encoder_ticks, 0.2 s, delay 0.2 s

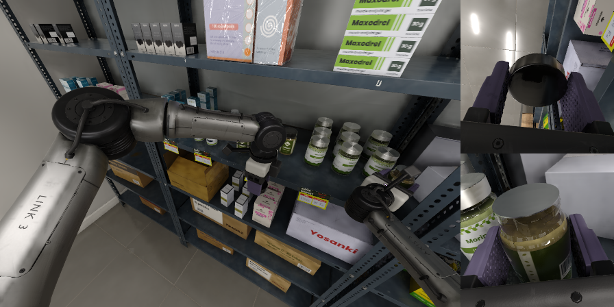R joints 78 16 -80 60 -13 -73 -90, 810 -193 1277, 87 -50 0, -50 -87 -1, 60. L joints 121 27 -121 87 119 -78 138, 578 160 1285, 0 1 -100, 100 -1 0, 54. Torso joints 494. Base. Head 32 37. Camera 234 46 1658, 68 42 -60, 53 -85 0
2940,2230,1138,2733,1901,1216,1026,60,3422,2357,668,3033,3397,1166,3618,54,494,0,0,2048,2410,2468

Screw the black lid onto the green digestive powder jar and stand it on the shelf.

2942,2235,1139,2746,1906,1212,1018,44,3422,2357,668,3033,3397,1166,3618,38,494,0,0,2048,2410,2468
